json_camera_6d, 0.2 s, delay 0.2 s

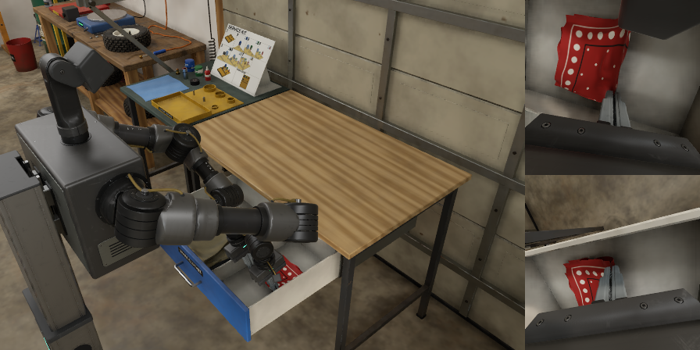R 37 362 1543, 23 75 63, -76 54 -36, 2. L -37 312 1620, 33 80 51, -76 54 -36, 2. Base. Camera 1226, -3 -83 -56
{"right": {"position": [0.037, 0.362, 1.543], "rotation": [0.610, 0.393, -0.688, -0.759, 0.539, -0.365], "gripper": 0.002}, "left": {"position": [-0.037, 0.312, 1.620], "rotation": [0.562, 0.265, -0.784, -0.759, 0.543, -0.361], "gripper": 0.002}, "base": [0.000, 0.000, 0.000]}

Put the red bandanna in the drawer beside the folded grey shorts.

{"right": {"position": [0.032, 0.372, 1.544], "rotation": [0.616, 0.381, -0.689, -0.754, 0.539, -0.376], "gripper": 0.002}, "left": {"position": [-0.042, 0.322, 1.621], "rotation": [0.572, 0.266, -0.776, -0.756, 0.538, -0.372], "gripper": 0.001}, "base": [0.000, 0.000, 0.000]}
